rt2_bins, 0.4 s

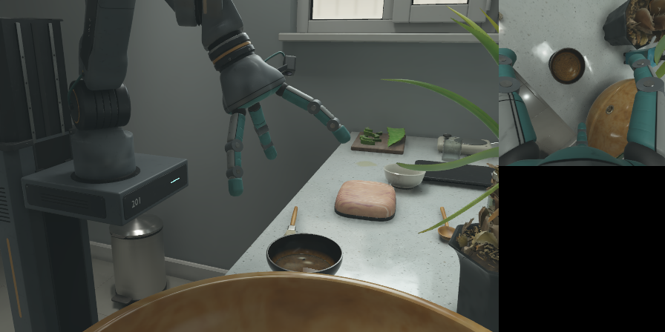R 610 -267 1066, 49 5 -87, 51 -83 24, 142, tips 0 -100 137, 71 41 147, -87 50 137. Camera 788 -844 1237, -36 89 -29, 93 38 0

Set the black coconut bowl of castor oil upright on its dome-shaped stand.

1 128 128 128 128 128 128 0 128 128 128 128 128 128 128 128 128
